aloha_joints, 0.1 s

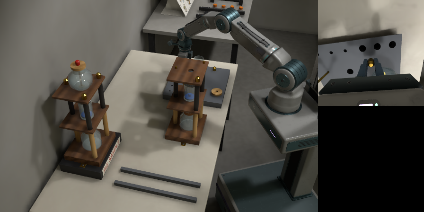R joints 60 65 -6 65 7 50 -34, 354 -585 41, 1 -1 -100, -54 -84 0, 19. Torso joints 533. Base. Camera 944 1205 1325, -18 -75 -64, -97 25 -2
[1.053, 1.126, -0.103, 1.143, 0.124, 0.867, -0.602, 0.17, 0.533, 0.000, 0.000, 0.000]

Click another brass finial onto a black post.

[1.025, 1.010, -0.109, 1.221, 0.119, 0.907, -0.581, 0.10, 0.533, 0.000, 0.000, 0.000]
